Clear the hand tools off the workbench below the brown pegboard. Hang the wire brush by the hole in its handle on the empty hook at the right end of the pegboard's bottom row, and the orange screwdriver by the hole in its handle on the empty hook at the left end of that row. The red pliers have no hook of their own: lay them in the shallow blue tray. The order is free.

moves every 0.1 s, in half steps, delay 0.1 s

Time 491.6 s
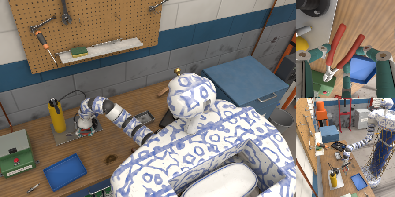C546 R421840494486599501533505406053t500456647i528517645m478516644e492786476

R455504357516478501500
R456508361509480498500
R453514363502482492500e443494395
R458526372493484484500t500532489i497481496
R465536385490486480500
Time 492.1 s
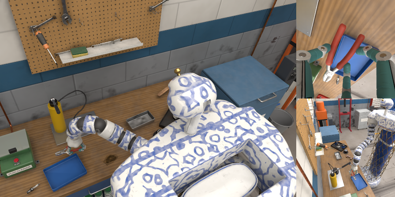C546 R412842465487599508547514413053t500456647i528517645m478516644e483790454

R479542408488490479500
R491536433491494484500e460482435
R500526459494496491500e476482457
hold
hold
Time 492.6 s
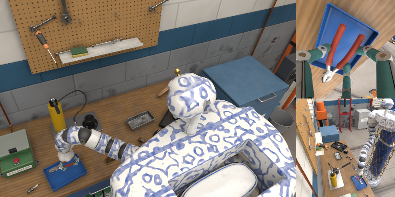C546 R407851446500600500555500416053t500456647i528517645m479516644e472786437

R502498498
hold
hold
hold
hold
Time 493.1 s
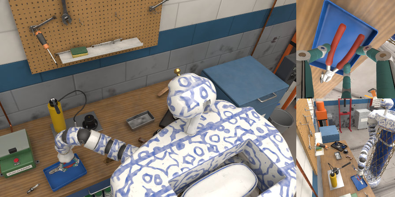C546 R407851445500600500555500416053t500456647i528517645m479516644e472786436

R502496500
R502496502
hold
R502496500
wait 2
R502514498e498500491
R504532499e501502482
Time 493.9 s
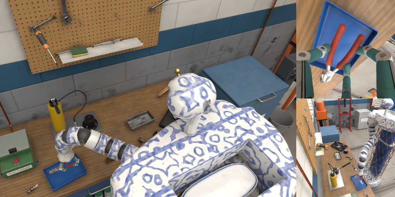C546 R407851445500600500555500416053t500456647i528517645m479516644e472786437

R504554499e500504469
R506564501e500510469
R506560499
R504546501
R504534501
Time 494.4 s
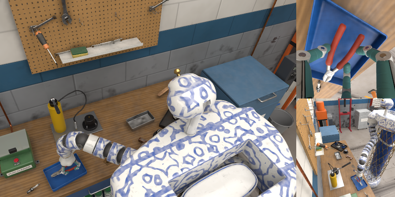C546 R408863445500600500555499416053t500456647i528517645m479516644e472787432

R502526500
R502522498
R502520498t500525493i496489497m506486496
R500512498500502500500t500509498i499496499m502495499
Rt500499500i501500500m499500500
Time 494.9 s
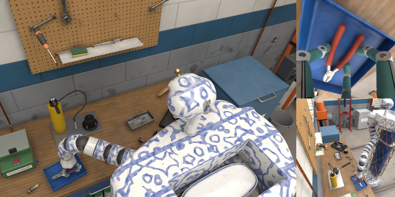C546 R408869446500600500555500416053t500456647i528518645m479517644e472791431

R500500498t500497500i503501500m497501500
R502500498t500496500i505502500m495501500
Rt500488500i517508501m477509502
Rt500487499m472511501
Rt500496500i510505501m481507501
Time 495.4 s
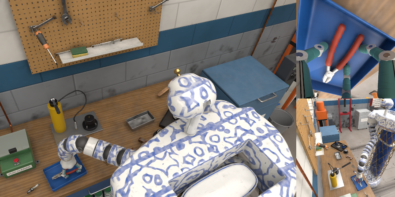C546 R408870446500600500554500416078t500445647i539523646m466523646e472791431

Rt500505500
Rm500499500
Ri501501500m502499500
hold
Ri501501500
hold
Ri501500500
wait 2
R501476496500498500500e498486498
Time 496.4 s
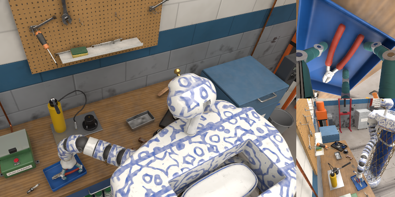C546 R408870446500600500554500416089t500448647i545526646m454526646e472791431

R499450494498498498500t500506500i495497500m506497500e494462491
R501412496500498500500t500512500i489494500m511494500e497444493
R503390505502502502500t500512500i489494500m511494500e508436502
R508402522509508508500t500512500i490494500m510494500
R515428538514514511500t500511500i490494500m510494500
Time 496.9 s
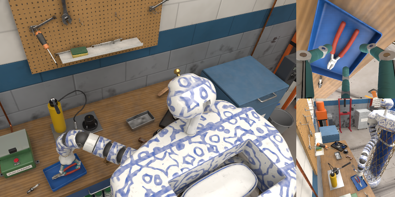C546 R408855446499600500554501416066t500459647i536521646m465521646e472784431

R517450546520518514500t500506499i493496499m507496499
R516460546519520516500t500504500i496498500m504498500e554506545
R519470538519520518500t500506498i493496498m507496498e556522566
R524484531515520517500t500515496i483490494m516490494e559528573
R527492528515520517500t500502500i498498500m502498500e556530566
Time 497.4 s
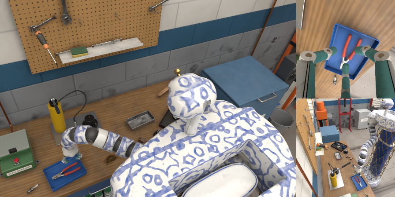C546 R411844456489598515541518411041t500472645i525514645m476514645e482782438

R529492528513522519500t500495502i505503503m495503503e556524558
R541494541512532523500e564522569
R550492555509544526500t500496501
R562492571504556529500i502501500m498501500
R565490584500564531500
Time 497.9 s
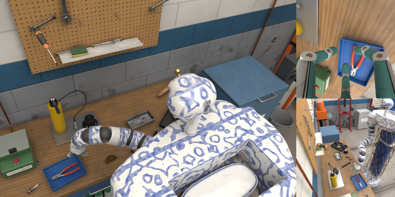C546 R420842467477593530510533406044t500470646i526515647m474515647e500788457

R567488595498570530500
R568488601496572530500
R568488601496570532500
R572490602496570532500
R575494598497570534500
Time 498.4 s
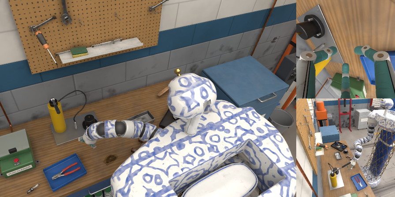C546 R434840488474588541455526415045t500469647i527515647m473515646e516789472

R579498599497570534500
R577500595500568533500
R576498590500564533500e565532533
R575498588500562533500e559556522
R575496586499562535500e558558517
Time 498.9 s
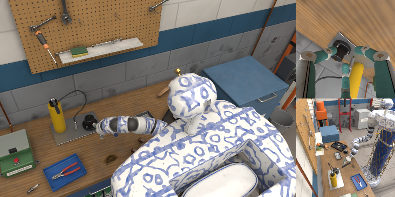C546 R450840508476582552417511445045t500469647i527515647m473515646e529792480

R579494589501562535500
R584496594501564537500
R588496594501566537500
R590496593503566539500
R578496580501558535500
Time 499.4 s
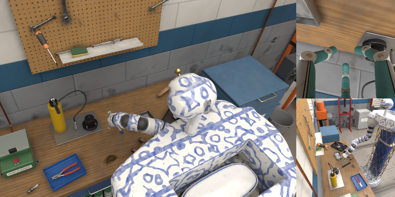C546 R467839528481576562402485489045t500469647i527515647m473515646e542802484

R551498551502538523500
R524498523
hold
hold
hold
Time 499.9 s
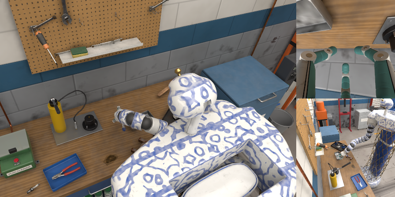C546 R476839537485574566404472510045t500469647i527515647m473515646e549806486

hold
hold
R499500496
R497500493
hold
R497498495
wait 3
R533496527501522515500
